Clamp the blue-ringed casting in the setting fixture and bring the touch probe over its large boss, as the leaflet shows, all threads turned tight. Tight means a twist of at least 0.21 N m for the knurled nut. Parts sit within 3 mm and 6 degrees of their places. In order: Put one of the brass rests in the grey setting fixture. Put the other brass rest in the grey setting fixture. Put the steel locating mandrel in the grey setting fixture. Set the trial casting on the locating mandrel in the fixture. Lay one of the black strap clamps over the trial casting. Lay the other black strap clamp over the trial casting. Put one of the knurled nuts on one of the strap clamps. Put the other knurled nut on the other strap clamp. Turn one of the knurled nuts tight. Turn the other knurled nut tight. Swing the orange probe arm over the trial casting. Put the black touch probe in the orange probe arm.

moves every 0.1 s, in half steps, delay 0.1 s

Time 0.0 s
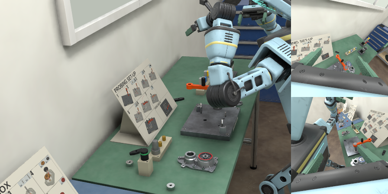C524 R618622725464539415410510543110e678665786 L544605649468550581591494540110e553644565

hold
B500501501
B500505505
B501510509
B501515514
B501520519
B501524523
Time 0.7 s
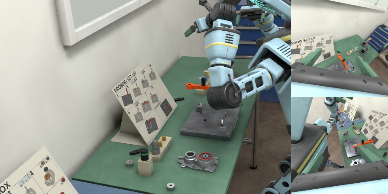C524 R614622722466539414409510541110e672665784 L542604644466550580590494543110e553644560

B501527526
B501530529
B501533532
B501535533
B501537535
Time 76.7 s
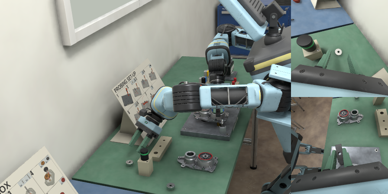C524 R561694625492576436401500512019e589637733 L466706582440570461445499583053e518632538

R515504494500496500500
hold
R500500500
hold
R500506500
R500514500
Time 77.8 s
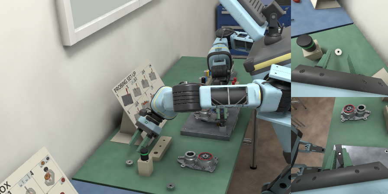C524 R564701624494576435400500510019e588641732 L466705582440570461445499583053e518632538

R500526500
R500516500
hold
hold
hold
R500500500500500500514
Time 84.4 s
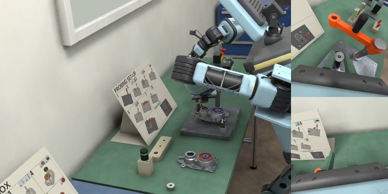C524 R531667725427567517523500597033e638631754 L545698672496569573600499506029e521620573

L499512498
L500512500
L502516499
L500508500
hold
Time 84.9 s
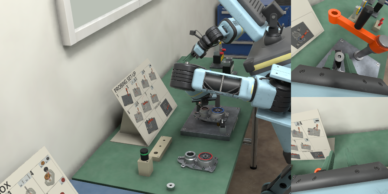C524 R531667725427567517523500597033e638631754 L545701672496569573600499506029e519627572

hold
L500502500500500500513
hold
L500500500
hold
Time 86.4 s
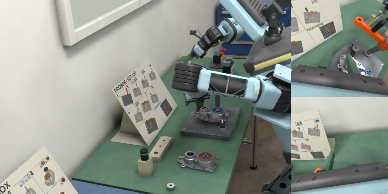C524 R531666724427566517523500597033e638631754 L530691650478569569595499531042e519619550

L434506417497468499500e506528409
L433504415497468499500e512532413
L433504415498468501500e517522421
L432500418501468502500e520522423
L435510414499466498500e524536421
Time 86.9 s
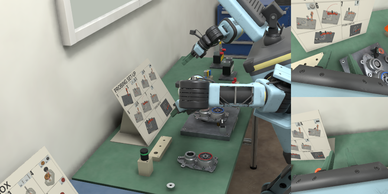C524 R531666724427566517523500597033e638631754 L512691627459570559582499558052e523624527

L432508413497466499500e527530428
L433508415497468499500e529520438
L435510414500468500500e530514447
L437514416500468500500e530518451
L438516417500468500500e529532454
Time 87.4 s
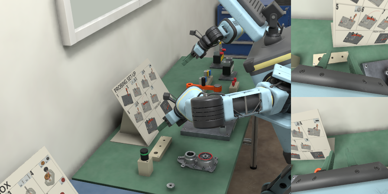C524 R531667725427567517523500597033e638631754 L495695603444571544560498580052e530631508

L445516430497472499500e522528463
L461516447497480499500
L476508469500488500500
hold
hold
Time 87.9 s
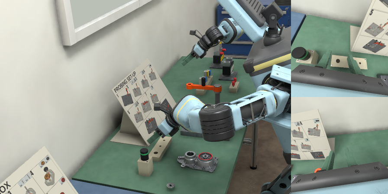C524 R531667724427567517523500597033e638632754 L485698588438571532544498590052e536637500

hold
hold
L500500500 B499500500
B492502500
B480504499
B466507499
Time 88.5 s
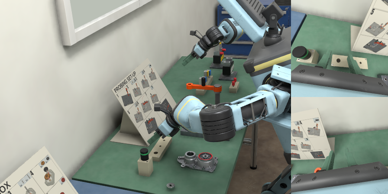C524 R532667724427567517523500597033e639632753 L486698588438572532544498590052e537637499

B454509498
B445511498
B441511498
B441511498
B445511498
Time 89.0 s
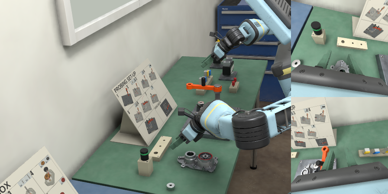C524 R557667709427567517523500597033e661632739 L510698573438571533545498589052e558637486

B453510498
B464508499
B477505499
B491501500
hold
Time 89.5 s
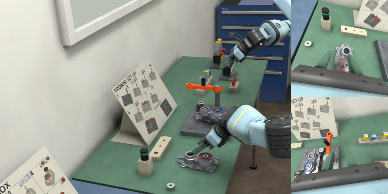C524 R576666698427566518524500597033e682632726 L527698562438571533545498589052e577637474

hold
hold
hold
hold
hold
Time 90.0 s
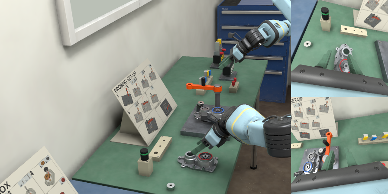C524 R574667698427566518524500597033e681632727 L526698563438571533545498589052e577637474

hold
hold
hold
L489504483500494500500
L471510462500486500500
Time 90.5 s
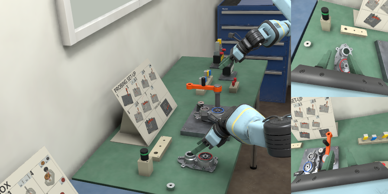C524 R575667698427567518524500597033e682632726 L526698563438571533545498589052e577637474

L454516437500478500500
L440520419500472500500e516508482
L434522411499468498500
L435522413497468499500
L451520430498474501500
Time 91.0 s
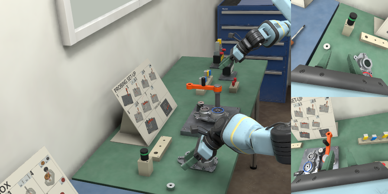C524 R574667698427567518524500597033e682632727 L512703543433572517522498597052e581639469

L466512451500482500500
L483504475500490500500
hold
L500500500
hold
L498504501
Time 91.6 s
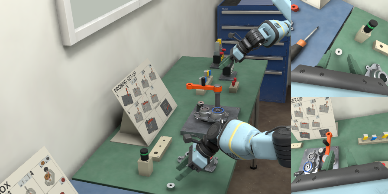C524 R574667699427567518524500597033e682632727 L506705534431572509511499599052e582641468

L490518502
L480534504e482498519
L466546506
L455550506
L469546504
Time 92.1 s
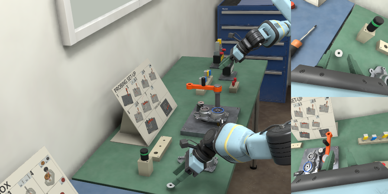C524 R575667698427567518524500597033e682632727 L502711535431572509511499599052e578641472

L489534500
L500518500
hold
hold
L500500500500502500465
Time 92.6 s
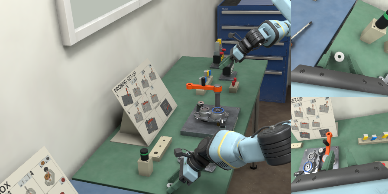C524 R575667698427567518524500597033e682632727 L498719535431572508511499599052e575644476

hold
hold
hold
hold
hold
L500496500
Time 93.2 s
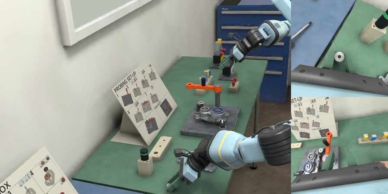C524 R574667699427567518524500597033e682632727 L498719535431572509512499599029e575644475

L501480502
L505462507500502500500
L518450527500510500500
L534446551500518500500e505478496
L549450570500524500500e498476505
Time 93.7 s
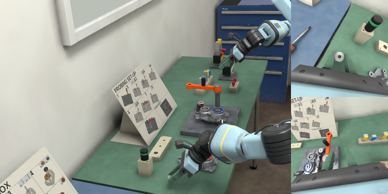C524 R574667698427567518524500597033e682632727 L500711539432572513517499599029e576642474

L559458583500528500500e495480509
L564470590499530498500e490486513
L565472592500530500500e483484522
L567478591500530500500e479484533
L567476591500530500500e478484535
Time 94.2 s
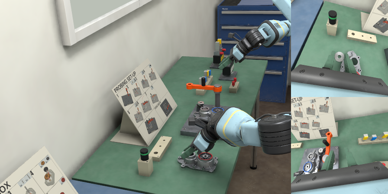C524 R574667698428567517524500597033e682632726 L516702562437572530542499591029e574637477

L566474594502530499500e476480541
L567486591499530498500e474486546
L566480594500532500500e475484548
L570484592500532500500e474484557
L571490590500530500500e475484563
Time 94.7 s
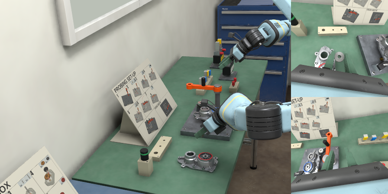C524 R574667699427566518524500597033e682631726 L534695588448572546566499575029e567632489

L570488592502530499500e476486567
L570492592502530499500e478490570
L570498592500530500500e479492578
L569500590500530500500e483496583
L567506587500530500500e486498575
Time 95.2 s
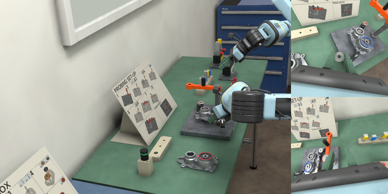C524 R574667698428567518524500597033e682632727 L552694613463572559584499554029e561629508

L552508567502524499500e493502560
L535510546502516499500
L518508523500508500500
hold
hold
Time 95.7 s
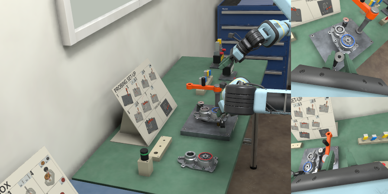C524 R574667699428567518524500597033e682631726 L562696627473572564592499540029e558630523

hold
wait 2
L498508501
L498516501
L498516501
L500510500
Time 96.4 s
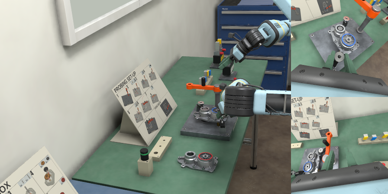C524 R574667699427567518524500597033e682631726 L562698627473572564592499540029e558631523

L500510500
L500512500
L500514500
L500514500
L500510500
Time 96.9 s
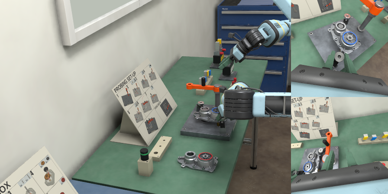C524 R574667699427567518524500597033e682631726 L562701627473572564592499540029e558634523

hold
hold
L500500500500500500513
hold
hold
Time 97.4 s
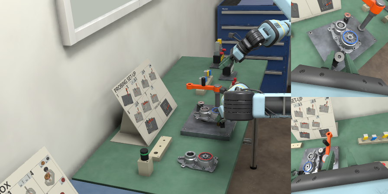C524 R574667699427567518524500597033e682631726 L562702627473572564592499540040e558635523

L500500500
R495498493498498496509 L501492497e500488496
R486494482499494492500 L503476492e502476490
R476494464497490484500 L503464488497498499500e505464491
R468502444496484476500 L503460488492494497500e507454501
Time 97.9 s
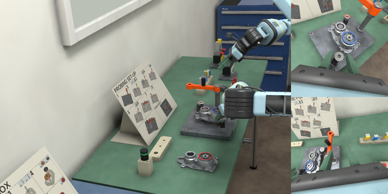C524 R573666696430570515521500598042e679630726 L562698626473572564592499540042e558633522

R465510428494480470500e416470477 L501472491484490494500e509448516
R466520421495480467500e409470469 L498488496478484490500
R468526420497480468500e408472463 L494496502475480487500
R471542426497480467500 L498508501471480484500
R470536439497480468500 L496498502474480485500
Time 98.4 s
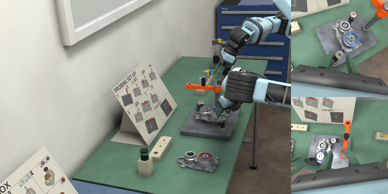C524 R564671676451587502503500600042e657623719 L562694624473584547585499552042e560621528

R467544453499480468500 L500502500476480484500
R463546470502480469500 L500500500476480484500
R459550485504480468500 L498500501475480482500
R457552501504480468500 L499500503476480480500
R455554512506480469500 L501500502478480479500
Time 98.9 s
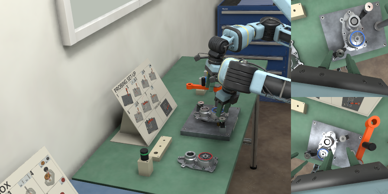C524 R554684667480598496484501599042e635625706 L562694625482596522574499567042e562617540

R461548516506482473500 L503498501479480481500
R470536517505488481500 L503498501481480480500
R480522515504494490500 L503498503483482481500
L503498503487488486500
R499502503 L503498501492494492500
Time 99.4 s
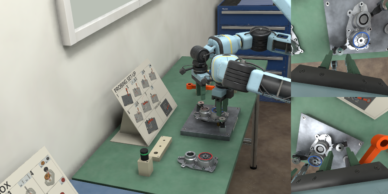C524 R546694670500600499473501596042e620633692 L562693625499600503561499579042e563620549

hold
R500500500500500500500
hold
hold
hold
R500500500500472500500 L500502500500476500500
